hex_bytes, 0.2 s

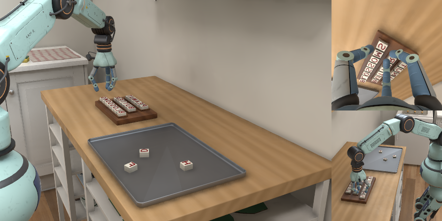R -249 412 1475, 0 100 0, 89 0 46, 32, tips 0 -41 147, 13 8 147, -14 7 146. Base. Camera 1377, 0 33 94, 100 1 0

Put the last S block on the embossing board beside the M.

7FD7FA7EE800800800C6C800800800800800800800800800800800800
